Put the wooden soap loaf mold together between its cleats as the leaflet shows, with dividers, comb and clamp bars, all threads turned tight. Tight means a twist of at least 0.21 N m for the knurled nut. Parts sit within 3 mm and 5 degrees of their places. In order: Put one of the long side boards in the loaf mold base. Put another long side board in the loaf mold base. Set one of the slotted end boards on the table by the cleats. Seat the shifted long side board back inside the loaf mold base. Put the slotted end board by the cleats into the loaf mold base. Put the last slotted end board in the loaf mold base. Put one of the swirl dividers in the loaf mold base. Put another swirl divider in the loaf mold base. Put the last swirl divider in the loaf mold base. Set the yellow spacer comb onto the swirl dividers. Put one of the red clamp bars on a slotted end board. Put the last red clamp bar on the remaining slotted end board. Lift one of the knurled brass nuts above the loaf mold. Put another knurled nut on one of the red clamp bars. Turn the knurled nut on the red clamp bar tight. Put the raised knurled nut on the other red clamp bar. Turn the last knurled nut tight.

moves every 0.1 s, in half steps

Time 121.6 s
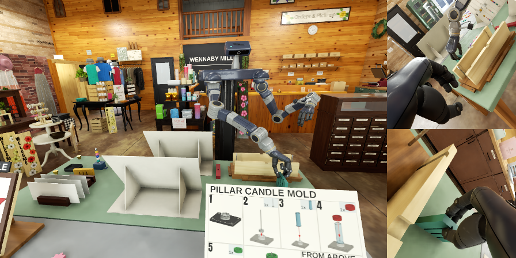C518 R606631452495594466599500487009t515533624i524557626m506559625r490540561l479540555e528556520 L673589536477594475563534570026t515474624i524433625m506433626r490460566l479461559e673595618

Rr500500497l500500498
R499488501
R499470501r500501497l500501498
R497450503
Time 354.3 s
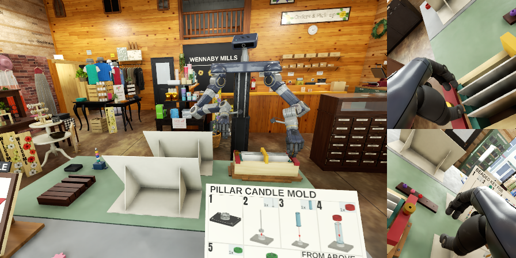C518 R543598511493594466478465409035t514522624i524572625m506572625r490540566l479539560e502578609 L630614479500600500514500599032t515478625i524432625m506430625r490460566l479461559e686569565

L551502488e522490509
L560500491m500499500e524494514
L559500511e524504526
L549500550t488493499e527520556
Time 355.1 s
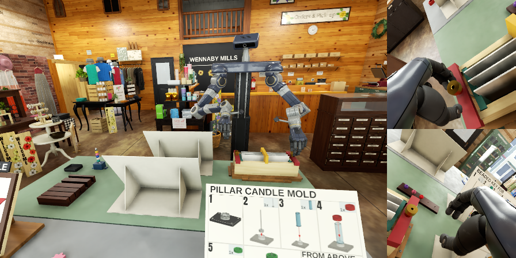C518 R545598510492594466478466409035t514522624i524572625m506572625r490540566l479539560e502578609 L636615487500600500512500599037t514476624i523423626m506425626r490460566l479461559e691572574

L441500500i501510499m500501500
L459498459m501508498
L495496442t501500500i500501500m500505499e484470447
L530498467i500495501m500501500e506480483
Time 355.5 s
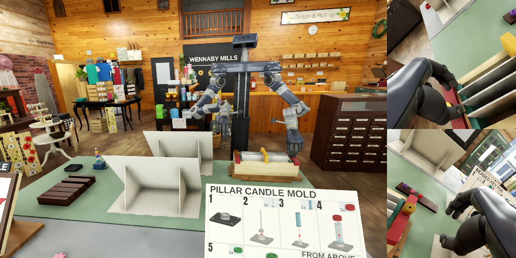C518 R543598511492594466478465409035t514522624i524572625m506572625r490540566l479539560e502578609 L630614479500600500514500599031t515477625i524431625m506430625r490460566l479461559e686569565

L551502488e519494512
L560500491e521496514
L559500511e524504526
L549502550t488494500e527520556
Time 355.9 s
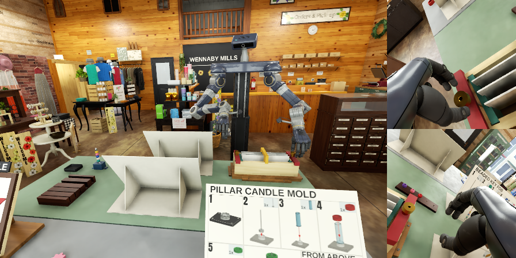C518 R543598511493594466478465409035t514522624i524572625m506572625r490540566l479539560e502578609 L640614481500600500513500599037t519482625i523430625m506429625r490460566l479461559e690569568

L515502560t488490498
L473500536t496497499
L446500518t499500500
L430500521
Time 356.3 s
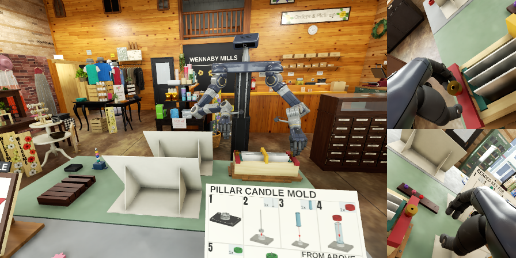C518 R545598510492594466478465409035t514522624i524572625m506572625r490540566l479539560e502578609 L638615486500600500513501599036t513476624i523422626m506429625r490460566l479461559e691573574

L441500500501502499500i501509499
L459500459e475476441
L497496443i500501500m500505499
L531498466i501494502m500501500
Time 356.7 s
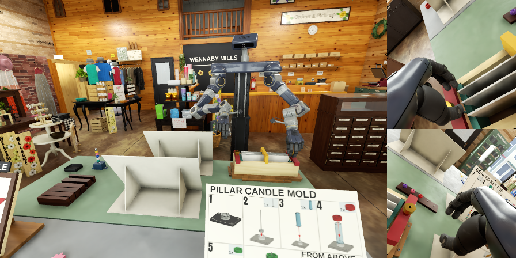C518 R543597511493594466478465409035t514522624i524572625m506572625r490540566l479539560e502578609 L631614479500600500514499599032t515478625i524432625m506430625r490460566l479461559e686569565

L540502499i500496501
L530500527
L519500532t492498500
Lt492498499
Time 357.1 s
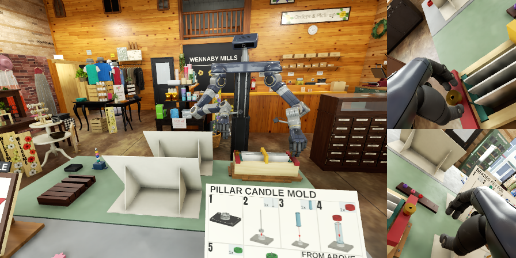C518 R544598510492594466478465409035t514522624i524572625m506572625r490540566l479539560e502578609 L636615483500600500513500599033t515477625i524429626m506430625r490460566l479461559e689571570

Lt498499500
Lt501500500
hold
hold
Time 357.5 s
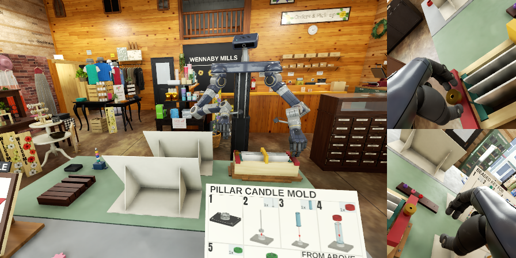C518 R544598510492594466478465409035t514522624i524572625m506572625r490540566l479539560e502578609 L635615483500600500514500599032t515477625i524429626m506430625r490460566l479461559e689571570

hold
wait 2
L500498503
hold
hold
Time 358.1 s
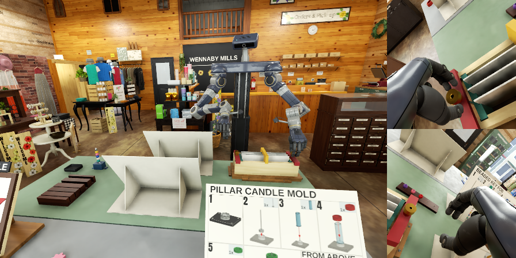C518 R544598510492594466478465409035t514522624i524572625m506572625r490540566l479539560e502578609 L635615483500600500514500599033t515477625i524429626m506430625r490460566l479461559e689571570

L499498487
L502496473
L521496473
L540498485e517490504
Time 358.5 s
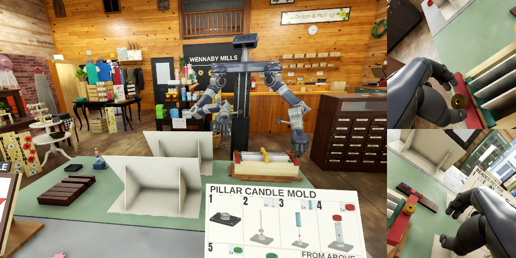C518 R544598510492594466478465409035t514522624i524572625m506572625r490540566l479539560e502578609 L638614479500600501514499599041t516486625i524429626m506430625r490460566l479461559e689570567

L540500526t498489499e525506536
L520500566t499491499e522524562
L485498557t500498500e503522535
L458496525t500501500e486508494
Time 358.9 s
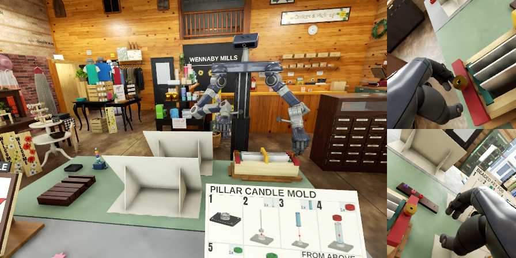C518 R544598510492594466478465409035t514522624i524572625m506572625r490540566l479539560e502578609 L641614487500600499513501599035t515476624i523421626m506430625r490460566l479461559e692573576

L436500516i501507499e478504479
L434502514i501512499e475502476
L444502481i500513498e473488456
L471500445i500504499m501510498e475474441
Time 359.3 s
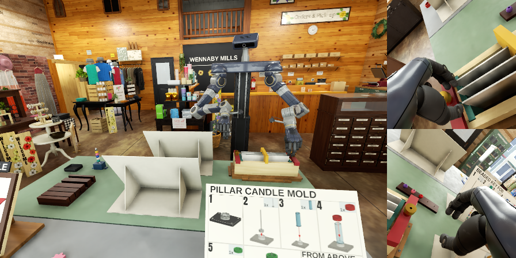C518 R544598510492594466478465409035t514522624i524572625m506572625r490540566l479539560e502578609 L630615484500600500513500599031t515477624i523434624m506428626r490460566l479461559e687572570

L512496451i500499500e493478466
L545500481m500501500e514492503
L557500491499500501500i500497501m500499500e522496515
L561500495
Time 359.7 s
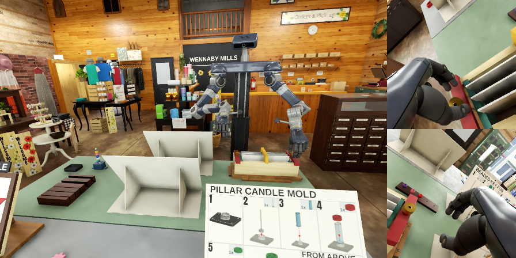C518 R543598510493594466478465409035t514522624i524572625m506572625r490540566l479539560e502578609 L636614479499600501514500599040t526485625i524430625m506430625r490460566l479461559e688569567

L554502529t491496499
L530502562t489489499
L487500553t497496499
L455498522t499499500e488504492
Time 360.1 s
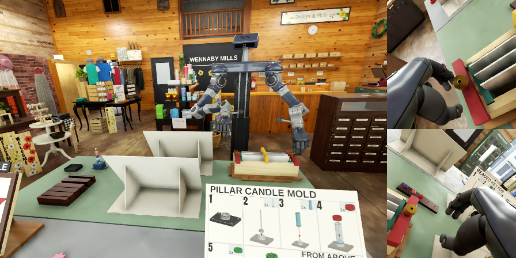C518 R545598510492594466478465409035t514522624i524572625m506572625r490540566l479539560e502578609 L641615487500600499512501599035t514476624i523423626m506429625r490460566l479461559e691574577

L436500516e483500475
L430500516t501501500i501510498e478500474
L446500482i500512498e475488455
L474498445i500504499m501510498e474472440
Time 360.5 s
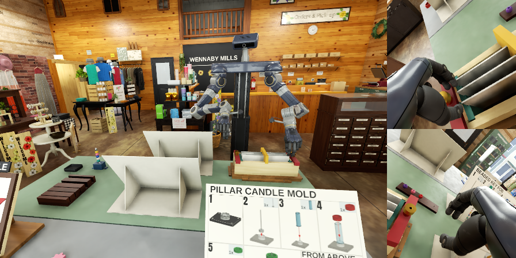C518 R544598510492594466478465409035t514522624i524572625m506572625r490540566l479539560e502578609 L630615484500600500513500599031t515477624i523433624m506428625r490460566l479461559e687573570

L513496452i500499500m500503499e493478466
L543500479i501492502e513492502
L556502489i500497501m500499500e521496514
L561500495
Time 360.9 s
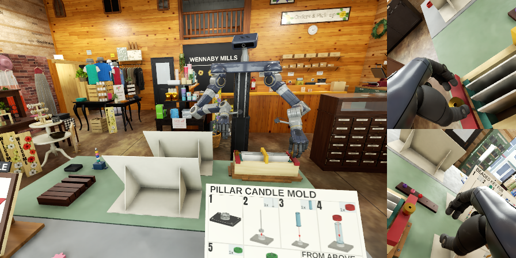C518 R543598510493594466478465409035t514522624i524572625m506572625r490540566l479539560e502578609 L636614479499600501514500599041t525485625i524429625m506430625r490460566l479461559e688570567

L554500529t491494500
L529502561t490488499
L487502553t498496500
L457498524t500499500
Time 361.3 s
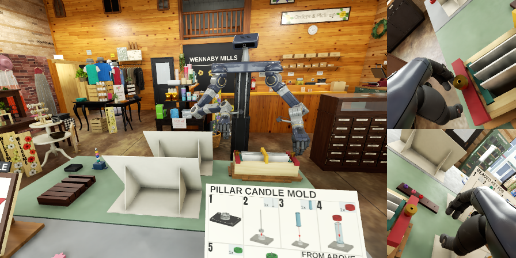C518 R545598510492594466478465409035t514522624i524572625m506572625r490540566l479539560e502578609 L642615487500600499513501599034t514476624i523425626m506429625r490460566l479461559e691574577

L436498516t501501500e481500477
L427498515i501506499e480498472
L437498482i503513499e475486452
L450498448i501512498e474472437
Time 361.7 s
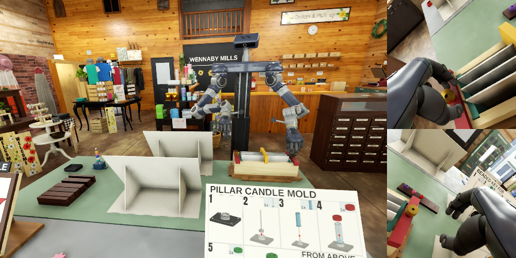C518 R545597510492594466478465409035t514522624i524572625m506572625r490540566l479539560e502578609 L631615484500600500513500599032t515477624i523431625m506428625r490460566l479461559e687573571

L500498453i501503500m502504500
L538498482m500501500
L557498491i500497501
L563498494t494499500i499498500
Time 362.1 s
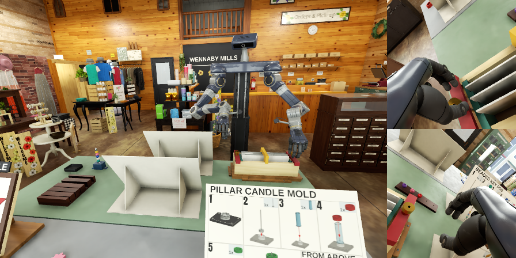C518 R543598510493594466478465409035t514522624i524572625m506572625r490540566l479539560e502578609 L635615479499600500514500599033t529479624i524431626m506429625r490460566l479461559e687570568

L557500529t490500500
L543500561t483497500e526522560
L495500551t488496499i500499500e509516533
L458500522t497499500e486506494
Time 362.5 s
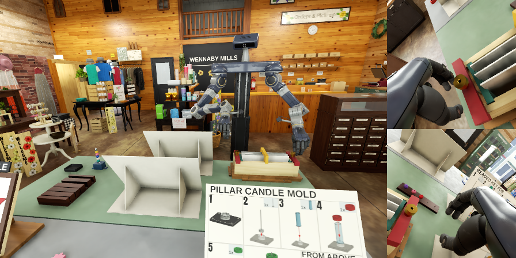C518 R545597510492594466478465409035t514522624i524572625m506572625r490540566l479539560e502578609 L642615487500600499512501599035t513477624i522425626m506429625r490460566l479461559e691574577

L436500516t501500500i501504499e478502479
L424498515i502505499
L424498483t502500500i504507499
L453498449i502512499
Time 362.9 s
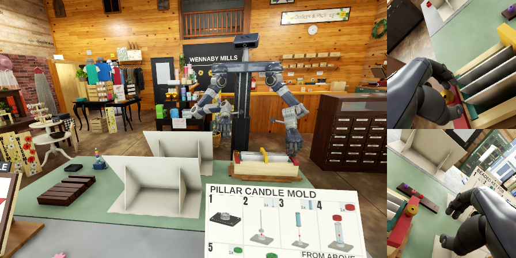C518 R544598510492594466478465409035t514522624i524572625m506572625r490540566l479539560e502578609 L630615484500600500513500599032t515477624i523433624m506428625r490460566l479461559e687573571

L506496454i501503500
L539500483i501494502
L539500513e520502522
L527500529i499498500e519508526
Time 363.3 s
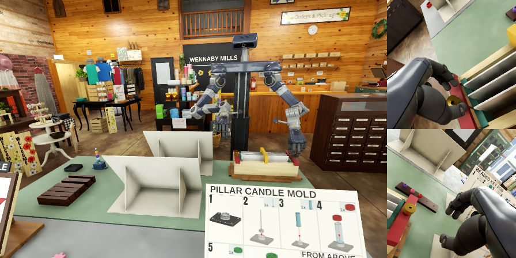C518 R543598510492594466478465409035t514522624i524572625m506572625r490540566l479539560e502578609 L634615482500600500514500599034t520478625i524430625m506429625r490460566l479461559e687571569

L515500525t492499500
hold
Lt499500500
hold
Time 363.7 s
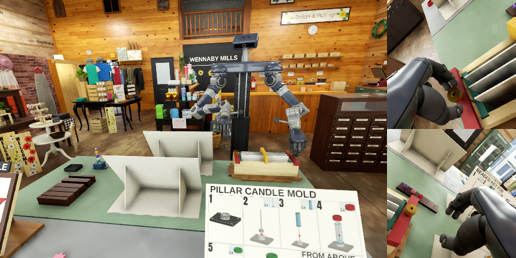C518 R544598510492594466478465409035t514522624i524572625m506572625r490540566l479539560e502578609 L636615484500600500514500599033t514477625i523430625m506429625r490460566l479461559e689573571

Lt501500500
hold
hold
L500498503
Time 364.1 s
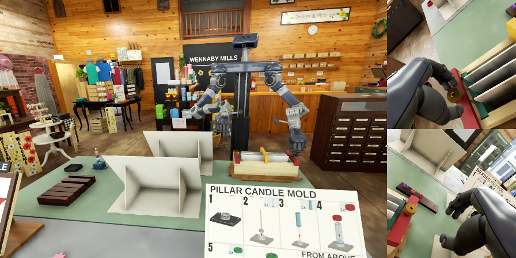C518 R544598510492594466478465409035t514522624i524572625m506572625r490540566l479539560e502578609 L636615484500600500514500599033t515477625i523430625m506429625r490460566l479461559e689573571

L499500501t500494500i500504500m500504500
hold
L499498501m500504500
Li500504500m500505500
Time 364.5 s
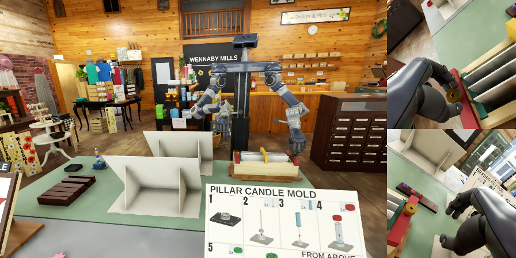C518 R544598510492594466478465409035t514522624i524572625m506572625r490540566l479539560e502578609 L635615484500600500514500599025t515473625i523433625m506433625r490460566l479461559e688573571

Lt500500499
Li500504500m500505500
Li500504500m500499500
Li500502500
Lt501488498i500503499m500505498r500500499
Lt502479494i499508497m500511496r500500497l500500497
